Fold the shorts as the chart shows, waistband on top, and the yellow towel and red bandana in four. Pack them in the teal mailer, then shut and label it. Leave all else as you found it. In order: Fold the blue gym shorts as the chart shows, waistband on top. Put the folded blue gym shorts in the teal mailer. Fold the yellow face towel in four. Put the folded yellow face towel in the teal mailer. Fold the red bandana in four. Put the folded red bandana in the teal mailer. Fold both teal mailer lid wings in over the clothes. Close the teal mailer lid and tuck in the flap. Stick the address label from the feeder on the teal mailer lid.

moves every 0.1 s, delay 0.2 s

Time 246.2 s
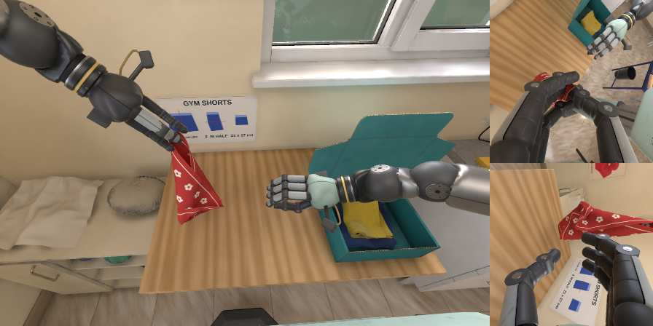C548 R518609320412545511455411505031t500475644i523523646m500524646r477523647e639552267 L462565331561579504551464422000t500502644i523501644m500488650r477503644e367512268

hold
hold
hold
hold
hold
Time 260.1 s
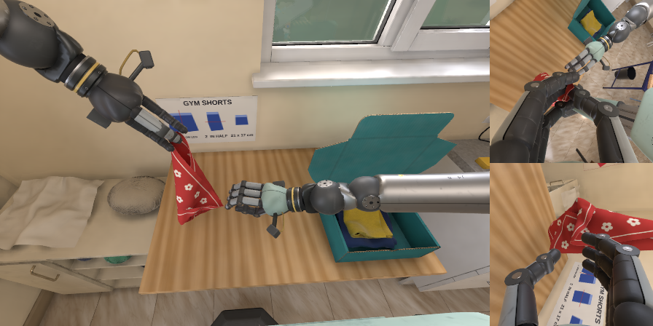C548 R493620324410541517460409508031t500475644i523523646m500524646r477523647e625560293 L462565331561579504551464422000t500502644i523501644m500488650r477503644e367512267

R492506502501493511500t500505499i500498500m500498500r500497499
R492505502501494511500t500499500i500501500m500501500r500499500
R492504501501494510500t500503500i500498500m500498500r500498500
R492503500501496506500t500499501i500499500m500499500r500500501
R491501500t500501500i500499500r500499500
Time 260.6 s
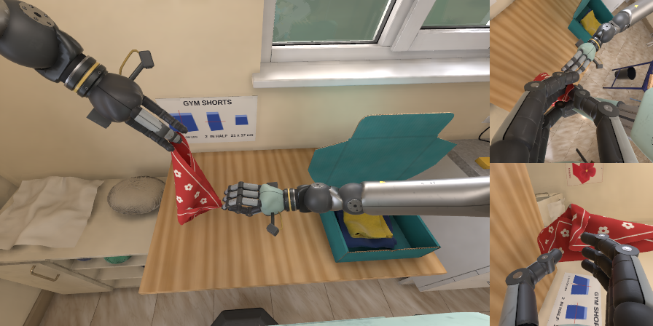C548 R488623325403523506478403502028t500477644i523522646m500523646r477521646e621568296 L462565331561579504551464422000t500502644i523501644m500488650r477503644e367512267

R490501499t500505499i500497499m500497499r500497499
R490501499t500499500i500501500m500501500r500499500
R491501499t500502500i500499500m500499500r500498500e492501508
R491500499t500499501i500500501r500500501
R495500499t500501500r500499500
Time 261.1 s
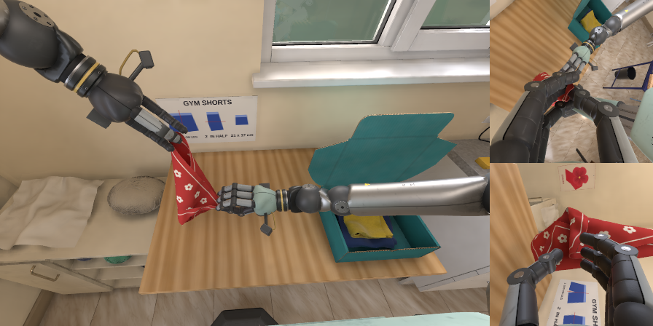C548 R483624326402517503483401501024t500479644i523520646m500521646r477519646e616572299 L462565331561579504551464422000t500502644i523501644m500488650r477503644e367512267

Rt500505499i500498500m500497500r500497499
Rt500500501i500499500m500501500r500499500
Rm500499500r500501500
Rt500498501
R500499499
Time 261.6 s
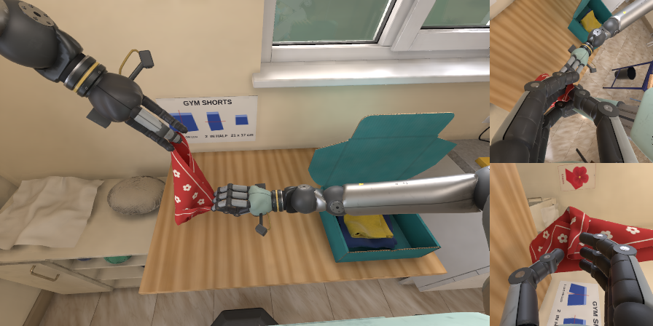C548 R481624326402517503483402501021t500481644i523520647m500520646r477518646e615572301 L462565331561579504551464422000t500502644i523501644m500488650r477503644e367512267

hold
hold
hold
hold
hold
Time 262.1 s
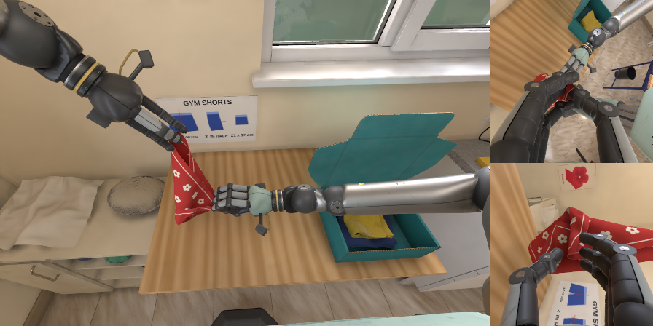C548 R481624326402517503483402501023t500479645i523520647m500520646r477520647e614572301 L462565331561579504551464422000t500502644i523501644m500488650r477503644e367512267

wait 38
Rt500502500i500498500m500499500r500498500
Rt500502499i500499500m500501500r500499500
R500499499t500506498i500498499m500498499r500498499
Rt500502500i500498500m500498500r500498500
Rt500503499m500499500r500499500
R499500499t500499501i500500501m500501501
Rt500503500i500497500m500498500r500497500
R499500499i500495500m500496500r500496500
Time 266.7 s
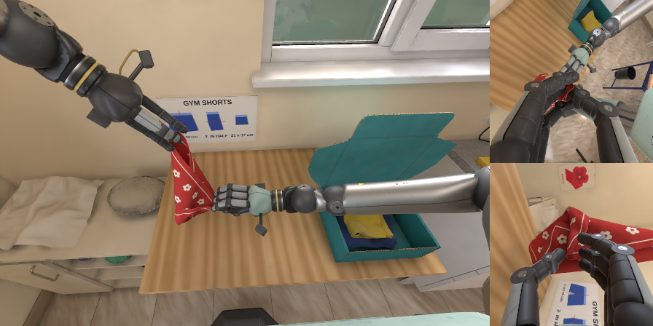C548 R481624326402517503483402501018t500483644i523517646m500518646r477517646e614572301 L462565331561579504551464422000t500502644i523501644m500488650r477503644e367512267

R499499499t500504500r500496500
R498499499t500504500i500495500m500496500r500496500
Rt500504500i500496500m500496500r500496500
Rm500496500r500496500
Rt500504500i500497500m500496500r500496500
